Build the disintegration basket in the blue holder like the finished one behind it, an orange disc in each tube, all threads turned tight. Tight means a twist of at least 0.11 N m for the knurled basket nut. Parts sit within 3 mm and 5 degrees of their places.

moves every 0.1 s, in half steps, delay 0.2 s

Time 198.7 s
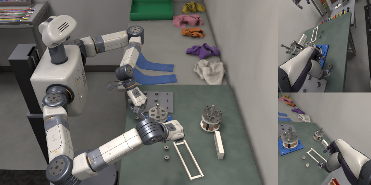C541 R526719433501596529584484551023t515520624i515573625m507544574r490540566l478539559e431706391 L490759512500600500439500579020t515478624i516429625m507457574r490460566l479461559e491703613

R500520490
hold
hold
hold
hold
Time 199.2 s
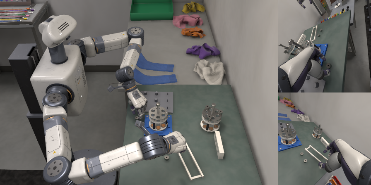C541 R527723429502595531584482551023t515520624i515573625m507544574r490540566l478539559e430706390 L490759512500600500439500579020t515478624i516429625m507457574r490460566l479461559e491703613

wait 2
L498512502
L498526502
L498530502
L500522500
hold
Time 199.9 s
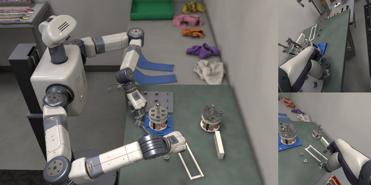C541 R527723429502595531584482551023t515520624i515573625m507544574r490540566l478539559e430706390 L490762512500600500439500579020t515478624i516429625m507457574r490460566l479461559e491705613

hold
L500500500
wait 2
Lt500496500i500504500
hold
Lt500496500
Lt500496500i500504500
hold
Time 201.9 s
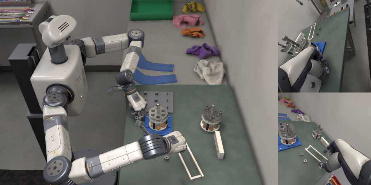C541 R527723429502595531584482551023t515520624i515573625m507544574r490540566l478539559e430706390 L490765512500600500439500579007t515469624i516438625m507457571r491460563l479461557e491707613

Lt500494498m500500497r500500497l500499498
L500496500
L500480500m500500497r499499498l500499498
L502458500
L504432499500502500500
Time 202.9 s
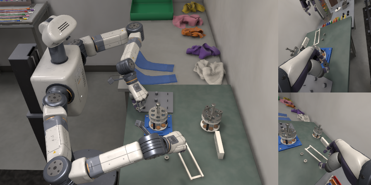C541 R527723429502595531584482551023t515520624i515573625m507544574r490540566l478539559e430706390 L493745511500600500441500581007t515469624i516438625m507456565r490459558l478459552e490697614

L569414475500506500500
L580426471500506500500
L591442470
L595462469500504500500
L589498469500504500500
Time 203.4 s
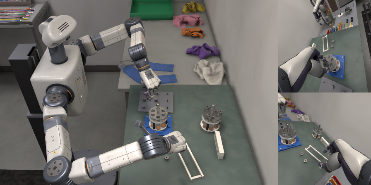C541 R527723429502595531584482551023t515520624i515573625m507544574r490540566l478539559e430706390 L508723505500600500445500584007t515469624i516438625m507455565r490459558l478459552e490686609

L574534474500504500500
L549564484500504500500e511536480
L527576492e507540495
L509564498498502498500e503530505
L502544498
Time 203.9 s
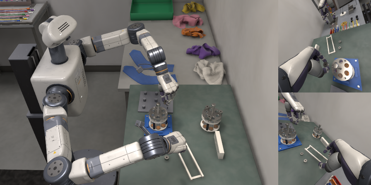C541 R527723429502595531584482551023t515520624i515573625m507544574r490540566l478539559e430706390 L526728499499600500448499585007t515469624i516438625m507455565r490459558l478459552e493690600

L500520500t502494499r500499500
hold
hold
L500500500
hold
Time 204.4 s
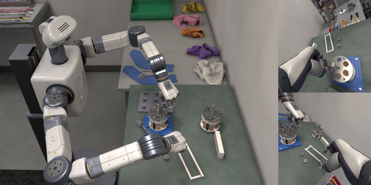C541 R527723429502595531584482551023t515520624i515573625m507544574r490540566l478539559e430707390 L527736499500600500449500586007t516469624i516438625m507455565r490458558l478459552e494694600

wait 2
L500502500
L500506500
L500512500
L500512500
L500512500
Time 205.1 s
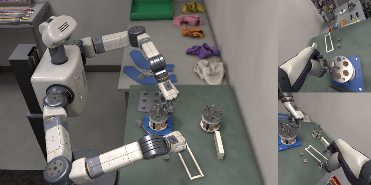C541 R527723429502595531584482551023t515520624i515573625m507544574r490540566l478539559e430707390 L527737499500600500449500586007t516469624i516438625m507455565r490458558l478459552e494695600

L500510500
L500510500
L500510500
L500510500
hold
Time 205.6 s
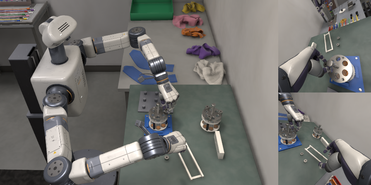C541 R527723429502595531584482551023t515520624i515573625m507544574r490540566l478539559e430707390 L527740499500600500449500586007t516469624i516438625m507455565r490458558l478459552e494697600

L500500500
hold
Lt499494498
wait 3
L502500500500502500500
L502500500500514500500
L502500500500528500500
L500500500500536500500
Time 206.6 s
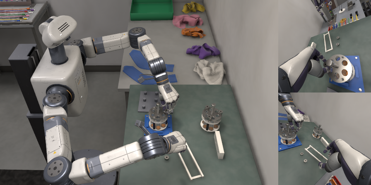C541 R527723429502595531584482551023t515520624i515573625m507544574r490540566l478539559e430707390 L527740499500600500450500586007t515469624i516438625m507455565r490458558l478459552e494697600

L500500500500538500500
L500500500500538500500
L500500500500538500500
L500500500500538500500
L500500500500536500500
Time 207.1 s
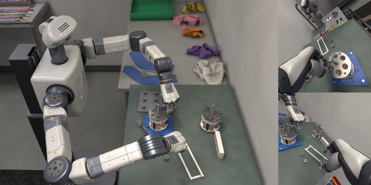C541 R527723429502595531584482551023t515520624i515573625m507544574r490540566l478539559e430707390 L527740499500600500481500598007t515469624i516438625m507455565r490458558l478459552e495702599

L500500500500536502500
L500500500500538500500
L500500500500538500500e504504474
L500500500500536500500
L500500502500536500500
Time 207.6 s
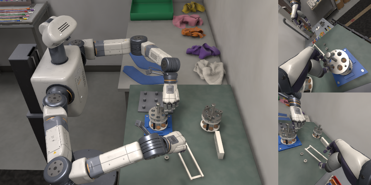C541 R527723429502595531584482551023t515520624i515573625m507544574r490540566l478539559e430707390 L527740499500600500510500600007t515468624i516438625m507455565r490458558l478459552e495706595

L500500500500534500500
L500500500500524500500
hold
hold
hold
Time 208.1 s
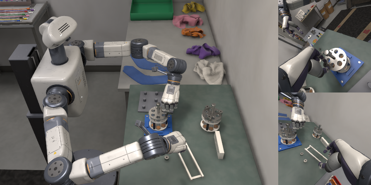C541 R527723429502595531584482551023t515520624i515573625m507544574r490540566l478539559e430707390 L527740499500600499535501594007t515468624i516438625m507455565r490458558l478459552e496707588

Lt500497499i500503499m500500501r500500501l500500501
Lt500504500i500496500m500500502r500500502l500500502
Lt500505500i500495500m500500503r500501503l500501502
Lm500500503l501501502
Lt501502500i499498500m500500503r500500502
Lr500500502l500500502
Lt501499500i499501500
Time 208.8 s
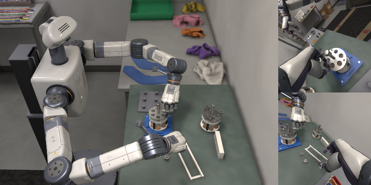C541 R527723429502595531584482551023t515520624i515573625m507544574r490540566l478539559e430707390 L527740499500600499535501594014t515473624i515433625m507456569r490459561l479460555e496707588

Lt501495500i500505500m500500501l500500501
Lt501491499i501510499r500500501
Lt501488498i502512498m500500501l501500501
Lt498491498m500500501r500500501
Li502509498
Lt497492498i503509497m500500501
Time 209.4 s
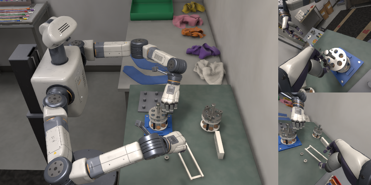C541 R527723429502595531584482551023t515520624i515573625m507544574r490540566l478539559e430707390 L527740499500600499535501594006t517468624i515438625m507456570r490459563l479460557e496707588

Lt496491498i504509497
Lt496490498i504510497
Lt496489498i504510497
Lt497488498i503511497r500500501
Lt498488498i502511497
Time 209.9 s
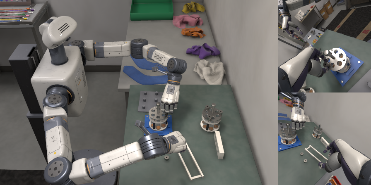C541 R527723429502595531584482551023t515520624i515573625m507544574r490540566l478539559e430707390 L527740499500600499535501594005t511467624i520439625m507456571r490459563l479460557e496707588

Lt500488498
Lt497498500i503502500
Lt495501500i504499500
Lt496502500i504498500
Lt500505500i500495500
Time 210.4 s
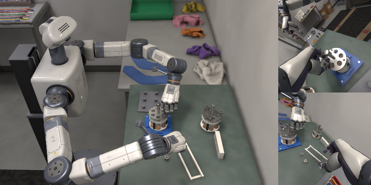C541 R527723429502595531584482551023t515520624i515573625m507544574r490540566l478539559e430707390 L527740499500600499535501594000t503464624i527442625m507456571r490459564l479460557e496707588

Lt507507500i493493500
Lt513507500i488493500
Lt514505500i488495500m500500501
Lt509500499i493501500
Lt504494499i498507499
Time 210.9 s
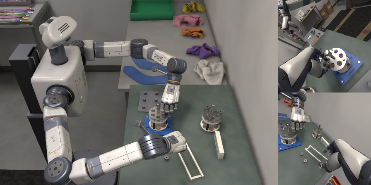C541 R527723429502595531584482551023t515520624i515573625m507544574r490540566l478539559e430707390 L527740499500600499535501594013t513472624i518434625m507456571r490459564l479460557e496707588

Lt501489498i500511498
Lt498490498i501510498
Li501509498
Lt497491498i502509498
Lt497491498i503509498
Lt496490498i504509497
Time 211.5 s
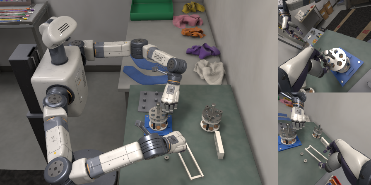C541 R527723429502595531584482551023t515520624i515573625m507544574r490540566l478539559e430707390 L527740499500600499535501594007t515468624i516438625m507456572r490459564l479460557e496707588

Lt496489498i505510497
Lt496488498i504511497
Lt497487498i503511497
Li501511497
Lt496497500i503503500
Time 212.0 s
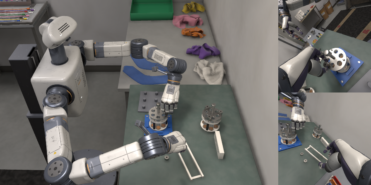C541 R527723429502595531584482551023t515520624i515573625m507544574r490540566l478539559e430707390 L527740499500600499535501594004t509467624i522440625m507456572r490459564l479460557e496707588

Lt496499500i504500500
Lt496501500i505499500
Lt499503500i502497500
Lt504507500i496494500
Lt511508500i489493500
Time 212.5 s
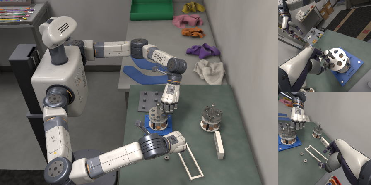C541 R527723429502595531584482551023t515520624i515573625m507544574r490540566l478539559e430707390 L527740499500600499535501594000t501464624i529442625m507456572r490459564l479460557e496707588

Lt514506500i486494500
Lt511502499i490498500
Lt506496499i496504499
Lt502491498i500510498
Lt500489498i501512498
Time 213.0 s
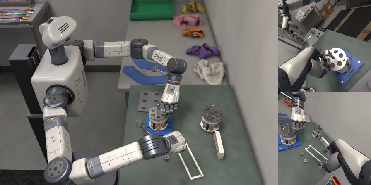C541 R527723429502595531584482551023t515520624i515573625m507544574r490540566l478539559e430707390 L527740499500600499535501594012t516472624i515434625m507456572r490459564l479460557e496707588

Lt498491498i501509498
Lt497491498i502509498
Lt497491498i503509497
Lt496490498i504509497
Lt496489498i505510497
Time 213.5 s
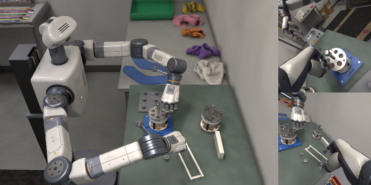C541 R527723429502595531584482551023t515520624i515573625m507544574r490540566l478539559e430707390 L527740499500600499535501594007t515468624i516438625m507456572r490459564l479460557e496707588

Lt496488498i505510498
Lt497488498i503511498
L500502500t499488498i502511497
Lt500488498i500511497
Lt496498499i503501499
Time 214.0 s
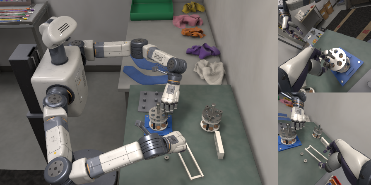C541 R527723429502595531584482551023t515520624i515573625m507544574r490540566l478539559e430707390 L527740499500600499535501594002t506465624i525441626m507456572r490459564l479460557e496707588

Lt495501500i504498500
Lt497503500i503497500
Lt502505500i499494500
Lt509507500i492493500
Lt514507500i487493500
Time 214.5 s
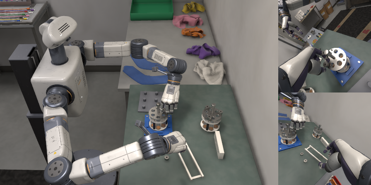C541 R527723429502595531584482551023t515520624i515573625m507544574r490540566l478539559e430707390 L527740499500600499535501594004t501466624i529440625m507456572r490459564l479460557e496707588

Lt512504500i488497500
Lt507499499i493502499
Lt503492499i499508499
Lt501489498i501511498
Lt499491498i502510498
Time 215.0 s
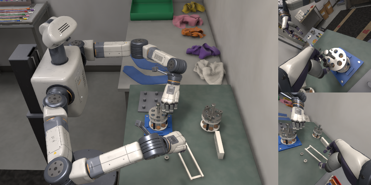C541 R527723429502595531584482551023t515520624i515573625m507544574r490540566l478539559e430707390 L527740499500600499535501594011t516471624i515435625m507456572r490459564l479460557e496707588

Lt498491498
Lt497491498i502510498
Lt497491498i503510498
Lt497490498i505510498
Lt497489498i505511497
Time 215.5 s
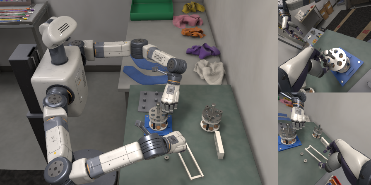C541 R527723429502595531584482551023t515520624i515573625m507544574r490540566l478539559e430707390 L527740499500600499535501594007t514468624i516438625m507456572r490459564l479460557e496707588

Lt498488498i504511497
Lt499488498i502511497
Lt500488498
Lt497498500i502502500
Lt496501500i504499500
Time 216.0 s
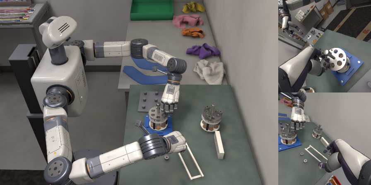C541 R527723429502595531584482551023t515520624i515573625m507544574r490540566l478539559e430707390 L527740499500600499535501594000t505464624i526442625m507456572r490459564l479460557e496707588

Lt495502500i504498500
Lt499504500i501496500
Lt505507500i494493500
Lt512507500i488493500
Lt514506500i487495500
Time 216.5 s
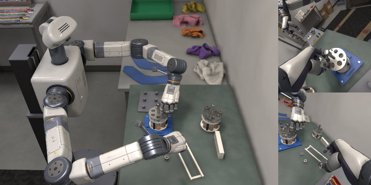C541 R527723429502595531584482551023t515520624i515573625m507544574r490540566l478539559e430707390 L527740499500600499535501594004t501467624i529440625m507456572r490459564l479460557e496707588

Lt510501499i492500499
Lt505495499i497506499
Lt502490498i501510498
Lt501489498i501511498
Lt498492498
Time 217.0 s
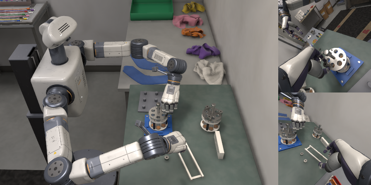C541 R527723429502595531584482551023t515520624i515573625m507544574r490540566l478539559e430707390 L527740499500600499535501594008t516469623i516437625m507456572r490459564l479460557e496707588

Lt497492498i502509498
Lt496491498i503509497
Lt496490498i504509497
Lt496489498i504510497
Lt497489498i505510498
Lt498488498i504511497
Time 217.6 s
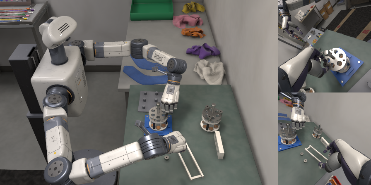C541 R527723429502595531584482551023t515520624i515573625m507544574r490540566l478539559e430707390 L527740499500600499535501594006t512468624i518439625m507456572r490459564l479460557e496707588

Lt499488498i502511497
Li499511497
Lt496499500i503501500
Lt495502500i505498500
Lt497503500i503497500
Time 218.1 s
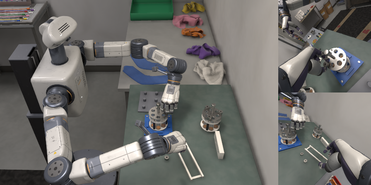C541 R527723429502595531584482551023t515520624i515573625m507544574r490540566l478539559e430707390 L527740499500600499535501594000t505464624i526442625m507456572r490459564l479460557e496707588

Lt502506500i497494500
Lt510507500i490493500
Lt514506500i486494500
Lt512503500i489498500
Lt507497499i495503499
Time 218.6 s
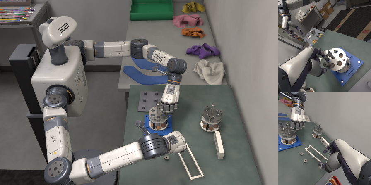C541 R527723429502595531584482551023t515520624i515573625m507544574r490540566l478539559e430707390 L527740499500600499535501594008t505469624i525437625m507456572r490459564l479460557e496707588

Lt503491498i500509498
Lt501489498i502511498
Lt498491498
Li501509498
Lt497491498i502509498
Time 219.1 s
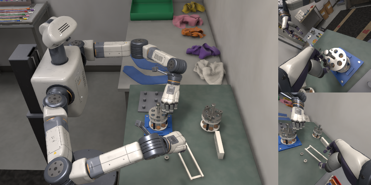C541 R527723429502595531584482551023t515520624i515573625m507544574r490540566l478539559e430707390 L527740499500600499535501594007t516469624i516438625m507456572r490459564l479460557e496707588

Lt497490498i504510497
Lt496489498i505510497
Lt496489498i505511497
Lt496488498i503511497
Lt498488498i502511497
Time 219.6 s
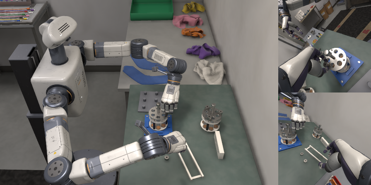C541 R527723429502595531584482551023t515520624i515573625m507544574r490540566l478539559e430707390 L527740499500600499535501594006t511468624i521439625m507456572r490459564l479460557e496707588

Lt500488498i500511497
Lt497498500i503501500
Lt495501500i504498500
Lt496502500i504496500
Lt500504499i500495500
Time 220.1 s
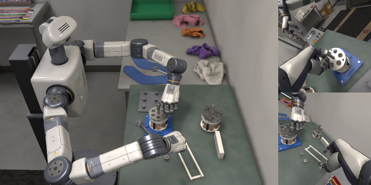C541 R527723429502595531584482551023t515520624i515573625m507544574r490540566l478539559e430707390 L527740499500600499535501594000t503464624i527443625m507456572r490459564l479460557e496707588

Lt507507500i493493501
Lt513508500i487493500
Lt513506500i487495500
Lt509500499i493501499
Lt504493499i498507499
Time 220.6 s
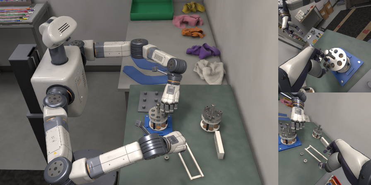C541 R527723429502595531584482551023t515520624i515573625m507544574r490540566l478539559e430707390 L527740499500600499535501594012t510471624i520434625m507456572r490459564l479460557e496707588

Lt502489498i501511498
Lt498490498i501511498
hold
Lt497491498i502510498
Lt497491498i504510497
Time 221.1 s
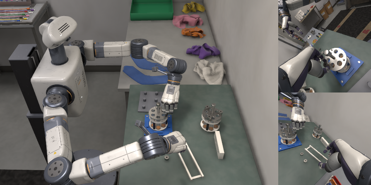C541 R527723429502595531584482551023t515520624i515573625m507544574r490540566l478539559e430707390 L527740499500600499535501594007t516468624i515437625m507456572r490459564l479460557e496707588

Lt497490498i505510497
Lt497489498i505510497
Lt497488498i503510497
Lt498488498i502511497
hold
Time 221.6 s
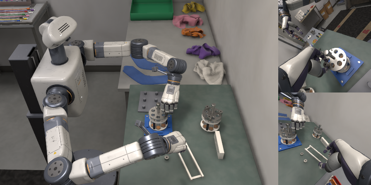C541 R527723429502595531584482551023t515520624i515573625m507544574r490540566l478539559e430707390 L527740499500600499535501594004t509467624i522440625m507456572r490459564l479460557e496707588

Lt497498500i503503500
Lt496500500i504500500
Lt495501500i505498500
Lt498503500i502497500
Lt504506500i496494500
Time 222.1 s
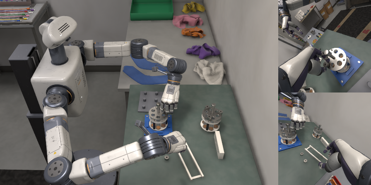C541 R527723429502595531584482551023t515520624i515573625m507544574r490540566l478539559e430707390 L527740499500600499535501594000t502464624i528442625m507456572r490459564l479460557e496707588

Lt511508500i489493500
Lt514506500i486494500
Lt511502500i490499500
Lt506496499i496505499
Lt502491498i500510498
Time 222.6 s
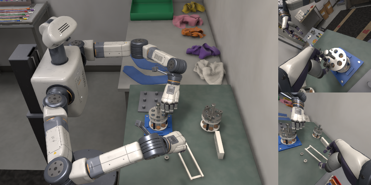C541 R527723429502595531584482551023t515520624i515573625m507544574r490540566l478539559e430707390 L527740499500600499535501594013t513472624i517434625m507456572r490459564l479460557e496707588

Lt501489498i501511498
Lt498491498
Li502509498
Lt497491498i503509497
Lt496491498i504509497
Lt496490498i505510497
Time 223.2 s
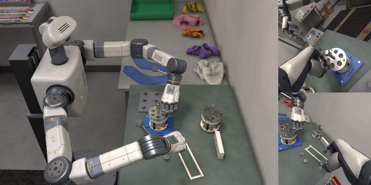C541 R527723429502595531584482551023t515520624i515573625m507544574r490540566l478539559e430707390 L527740499500600499535501594006t515468624i516438625m507456572r490459564l479460557e496707588

Lt496489498i504510498
Lt497488498i503511497
Lt499488498i502511497
Lt500488498i501511497
Lt496498500i503501500
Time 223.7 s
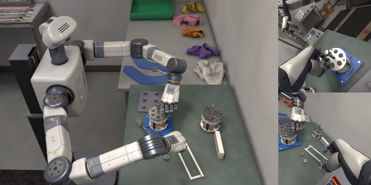C541 R527723429502595531584482551023t515520624i515573625m507544574r490540566l478539559e430707390 L527740499500600499535501594003t508466624i523440625m507456572r490459564l479460557e496707588

Lt495501500i504498500
Lt496503500i503497500
Lt502506500i499495500
Lt509508500i492493500
Lt514507500i487493500
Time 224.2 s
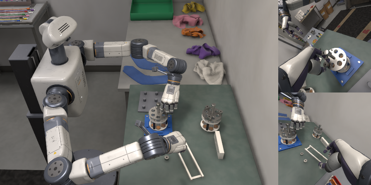C541 R527723429502595531584482551023t515520624i515573625m507544574r490540566l478539559e430707390 L527740499500600499535501594001t501465624i529441625m507456572r490459564l479460557e496707588

Lt512503500i488497500
Lt507498499i493502499
Lt503492499i499508499
Lt501489498i501511498
Lt499491498i502510498
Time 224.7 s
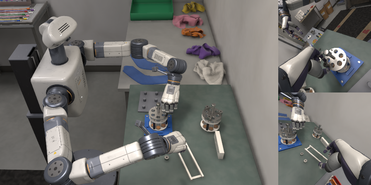C541 R527723429502595531584482551023t515520624i515573625m507544574r490540566l478539559e430707390 L527740499500600499535501594010t516471624i515435625m507456572r490459564l479460557e496707588

Lt498492498
Lt498491498i503509498
Lt497491498i503509498
Lt496490498i504510498
Lt496489498i504510497
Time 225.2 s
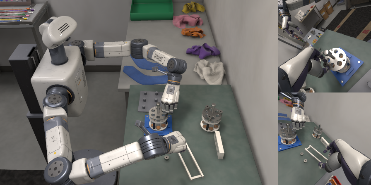C541 R527723429502595531584482551023t515520624i515573625m507544574r490540566l478539559e430707390 L527740499500600499535501594007t515468624i516438625m507456572r490459564l479460557e496707588

Lt497488498i504511497
Lt498487498i503511497
Li501511497
Lt496497500i502502500
Lt496501500i504499500
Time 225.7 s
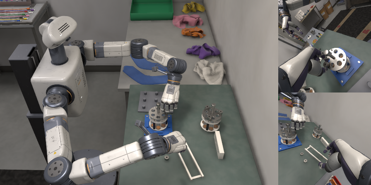C541 R527723429502595531584482551023t515520624i515573625m507544574r490540566l478539559e430707390 L527740499500600499535501594001t506465624i526442625m507456572r490459564l479460557e496707588

Lt496502500i504498500
Lt499504500i501496500
Lt505507500i494493500
Lt512507500i488493500
Lt514505500i487495500
